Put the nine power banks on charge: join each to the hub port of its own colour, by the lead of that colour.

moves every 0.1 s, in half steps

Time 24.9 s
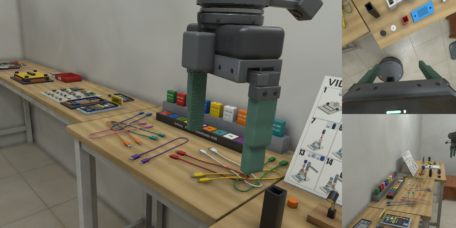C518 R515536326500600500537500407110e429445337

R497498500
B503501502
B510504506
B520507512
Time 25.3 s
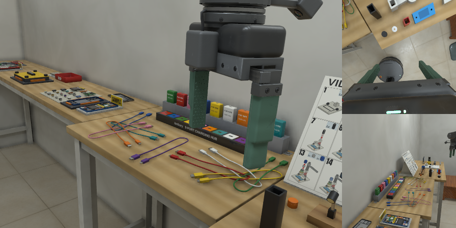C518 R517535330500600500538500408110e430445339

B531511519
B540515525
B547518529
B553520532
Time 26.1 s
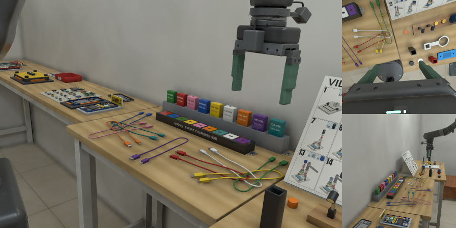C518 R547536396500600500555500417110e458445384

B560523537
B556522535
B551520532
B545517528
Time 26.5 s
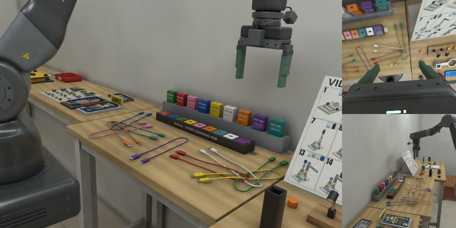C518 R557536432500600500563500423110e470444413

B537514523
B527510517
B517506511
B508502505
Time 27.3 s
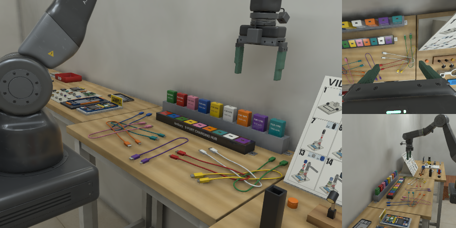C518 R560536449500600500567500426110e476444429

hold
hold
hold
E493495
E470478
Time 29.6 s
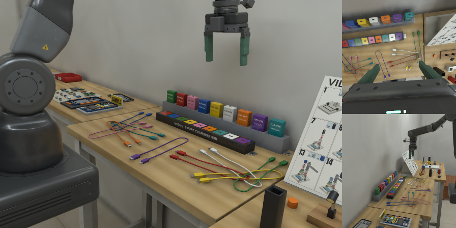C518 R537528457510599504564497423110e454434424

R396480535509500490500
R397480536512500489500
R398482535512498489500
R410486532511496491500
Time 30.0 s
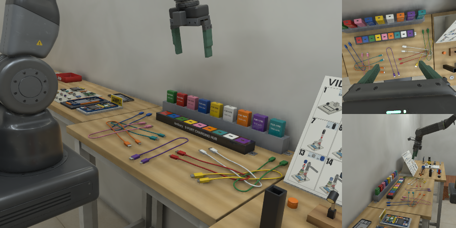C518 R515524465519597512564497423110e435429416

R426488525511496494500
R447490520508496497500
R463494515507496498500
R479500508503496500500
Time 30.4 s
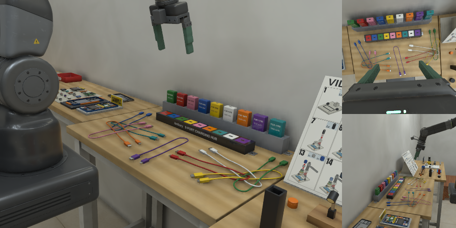C518 R505522469521596518566500425110e425428408

R493504502
hold
hold
hold
R500500500
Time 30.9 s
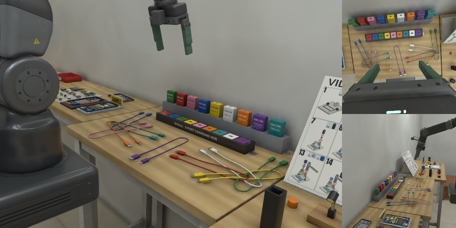C518 R505523469521596518567500426110e425428408

R500506500
R500516500e500516500
R500526500e499532499
R499536499e499542499
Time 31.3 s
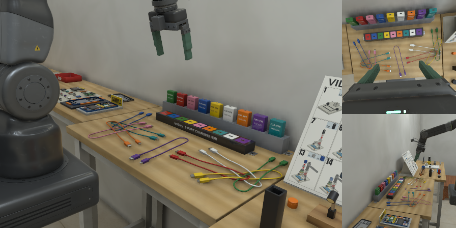C518 R505528469521596518567500426110e425431408

R499544499e500542500
R500554500e504542504
R500550500e503542503
R500542500e500542500
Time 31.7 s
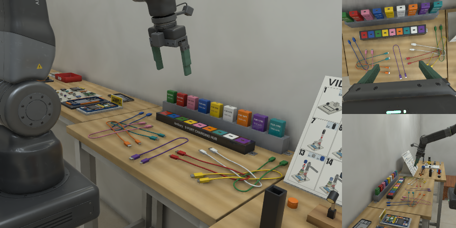C518 R505538469521596518567500426110e426440409

R500538500e499542499
R500540500e500542500
R499542499e500542500
R499540499e499542499
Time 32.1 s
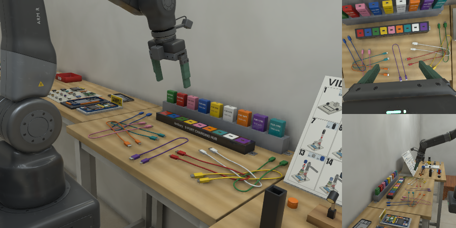C518 R505548469521596518567500426110e426449409

R500540500e499542499
R500540500e500542500
R500540500e500542500
R499542499e500542500
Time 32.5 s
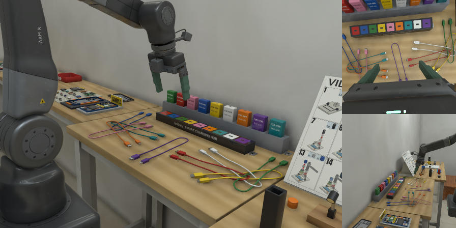C518 R505556469521596518567500426110e426458409

R499542499e500542500
R500540500e500542500
R500540500e500542500
R500540500e500542500
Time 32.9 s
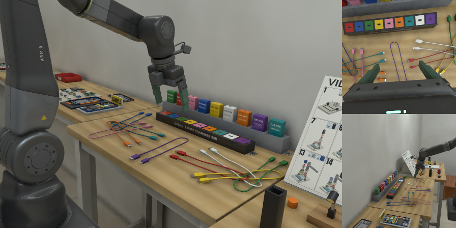C518 R505566469521596518567500426110e426467409

R499536499e497542497
R499526499e496538496
R499512499e497522497
Re500506500
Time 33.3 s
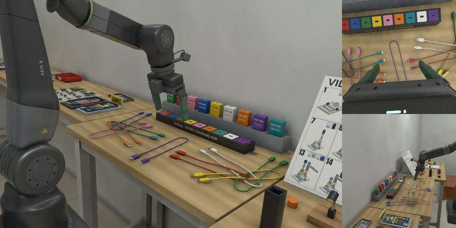C518 R504570469521596518567500426110e425475408

hold
R500502500
hold
hold
R495500493493500505460
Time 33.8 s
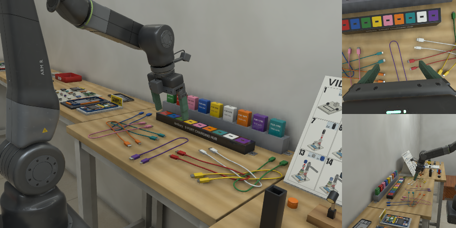C518 R505570469521596518567500426110e425475408

R494500486486498509460
R489506479477494517460
R484516472470492524500
R483526468463492532460
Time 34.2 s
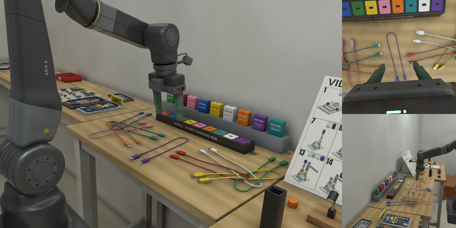C518 R502572465509600503570496428070e429475413

R480530466459492536460
R478532464458492538473
R478532464458492538500
R478532467458494540500
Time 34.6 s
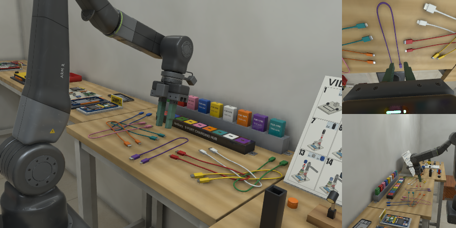C518 R498578457482595473575495434026e442479426

R480534468461496540500
R482532473465496536500
R483530477470498530500
R485530481480498522500
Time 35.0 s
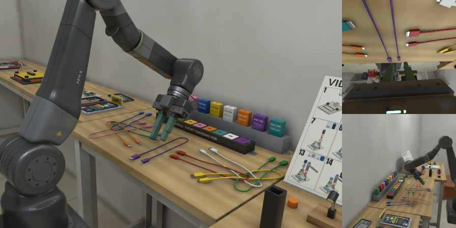C518 R494585452460576449578499437026e456486440

R489530485488500513500
R492520490
R497510497499500501500
R499504499
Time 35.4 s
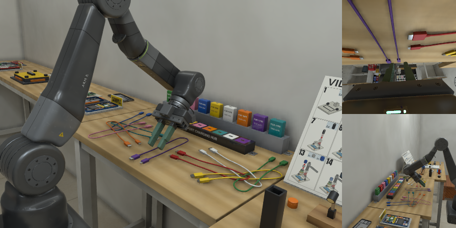C518 R493590450455571445578500437026e460489444

R500504500
hold
hold
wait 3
R497498497
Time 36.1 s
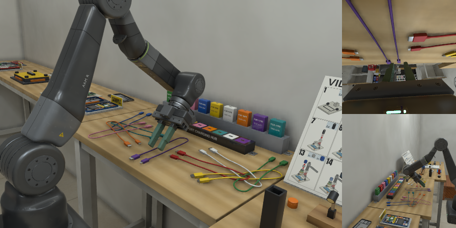C518 R493591450455571445578500437026e460489444

hold
R497498497
hold
hold
R489504488500502500500
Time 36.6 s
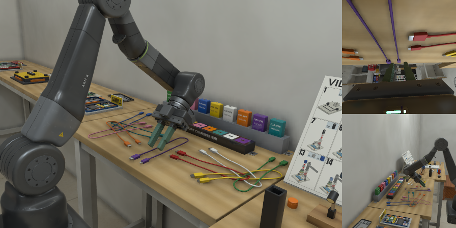C518 R492591449455571445578500437026e460489444

R479510476
R473514467500504500500
R474514469
R479514476
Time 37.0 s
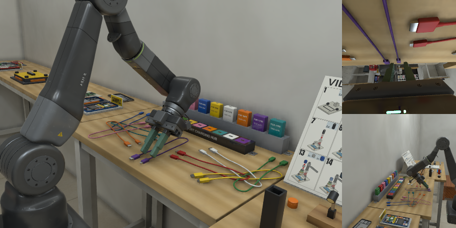C518 R487594443454570446576500435026e458487441

R485514484501502499500
R494514492
R498514496500500500500
R499514499
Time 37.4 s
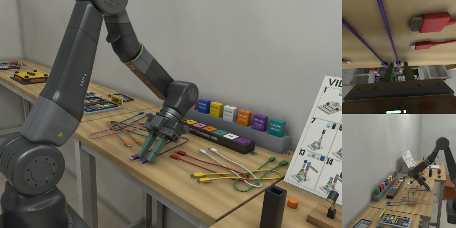C518 R486597441454571446576500435026e459487441

R499512499
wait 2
R500506500501500499474
R500502500
hold
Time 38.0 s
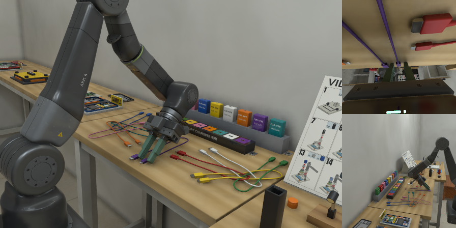C518 R486597441454570446576500435026e459488442

hold
hold
hold
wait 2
R499494499
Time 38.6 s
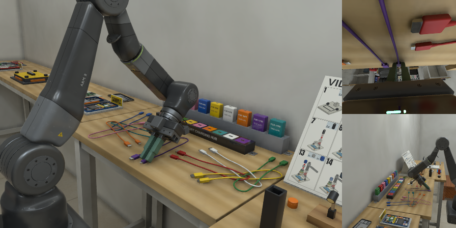C518 R486597442454571446576500435011e459488442

R499486499
R499476499
R500468500501500499500
R510462507510502492500
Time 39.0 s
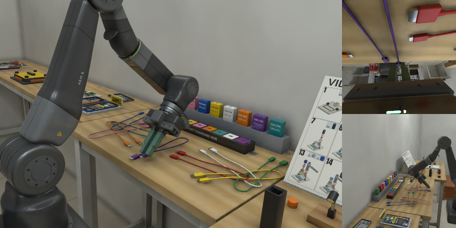C518 R486591442455572447576500435011e456486439

R526462513519504485500
R544464520531506477500
R555468528540508471500
R568470535542510468500
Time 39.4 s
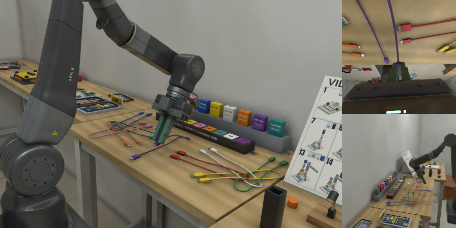C518 R497584447467589469573503431011e449481429

R578470538544508467500
R590468544545508465500
R599468546545506462500
R606466547543506461500
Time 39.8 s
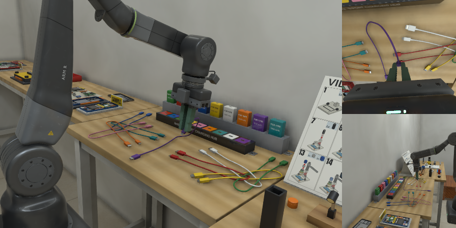C518 R517577457492600502570507429011e446479422

R612464550540506461500
R615464552538506458500
R617466552535504459500
R617468552532504462500
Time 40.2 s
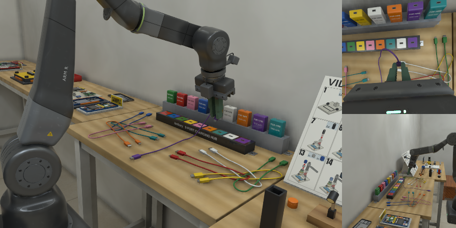C518 R542570468521594528570506428011e448479421

R617470549531504463500
R616472551529504462500
R613476548525506463500
R598484543520506469500
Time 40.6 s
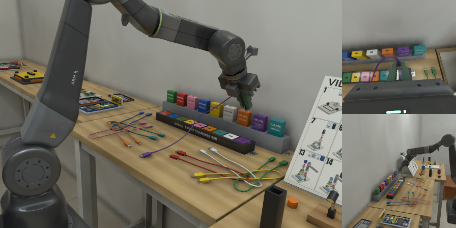C518 R567564478545578544568502427011e458482424

R583494537516504474500
R558504528509502484500
R535514521
R516514512
